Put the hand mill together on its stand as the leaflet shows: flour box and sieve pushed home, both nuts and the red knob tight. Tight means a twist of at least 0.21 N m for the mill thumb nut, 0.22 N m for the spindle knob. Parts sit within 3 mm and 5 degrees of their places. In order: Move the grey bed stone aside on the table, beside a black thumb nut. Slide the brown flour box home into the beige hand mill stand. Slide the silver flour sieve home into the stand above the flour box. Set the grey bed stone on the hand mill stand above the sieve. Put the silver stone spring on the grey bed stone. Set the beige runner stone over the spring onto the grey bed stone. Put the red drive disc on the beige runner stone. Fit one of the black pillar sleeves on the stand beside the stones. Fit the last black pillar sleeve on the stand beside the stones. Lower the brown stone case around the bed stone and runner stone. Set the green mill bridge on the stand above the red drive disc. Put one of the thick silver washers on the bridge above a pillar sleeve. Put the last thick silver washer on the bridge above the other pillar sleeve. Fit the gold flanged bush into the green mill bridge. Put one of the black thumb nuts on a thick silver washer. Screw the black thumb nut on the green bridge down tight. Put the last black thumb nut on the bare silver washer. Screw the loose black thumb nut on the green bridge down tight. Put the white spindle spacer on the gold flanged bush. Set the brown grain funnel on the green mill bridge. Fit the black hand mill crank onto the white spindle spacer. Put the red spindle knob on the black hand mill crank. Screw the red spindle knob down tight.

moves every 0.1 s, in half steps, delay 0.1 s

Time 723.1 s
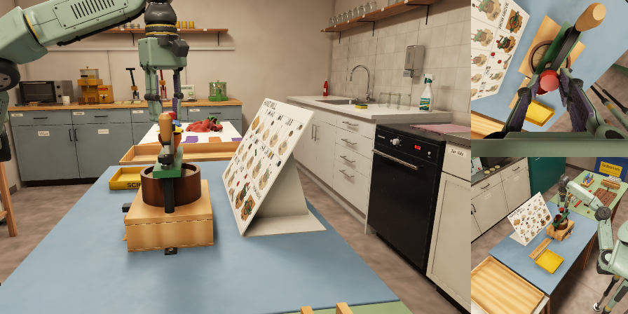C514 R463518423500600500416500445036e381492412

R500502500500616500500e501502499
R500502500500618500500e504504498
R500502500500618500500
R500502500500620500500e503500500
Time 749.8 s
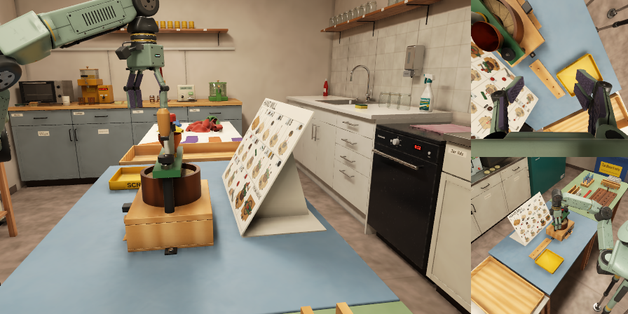C514 R442517465500600499413501549090e380492411

hold
hold
hold
hold
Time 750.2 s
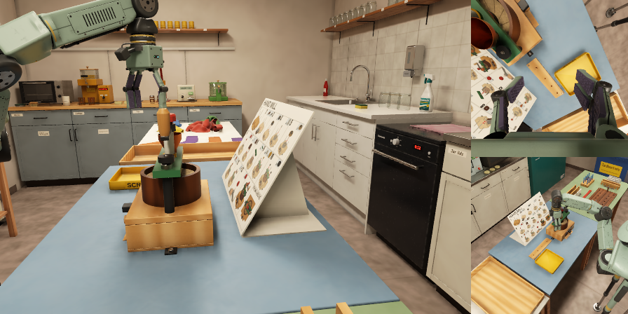C514 R442518467500600500413500549090e380492411

hold
hold
hold
hold
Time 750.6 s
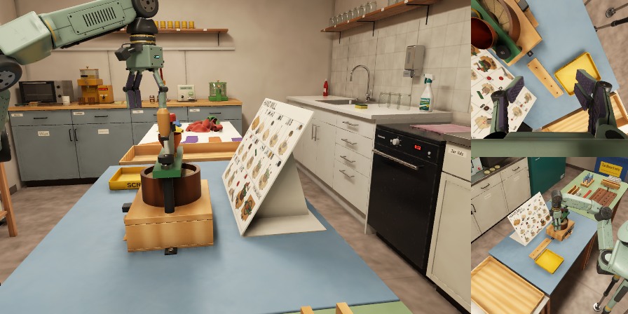C514 R442518466500600500413500549090e380492411

hold
hold
hold
hold
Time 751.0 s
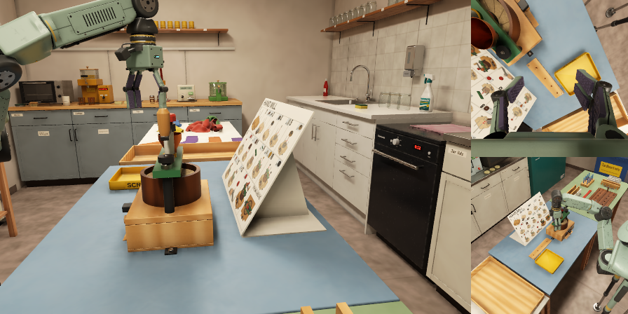C514 R442518466500600500413500549090e380492411

done
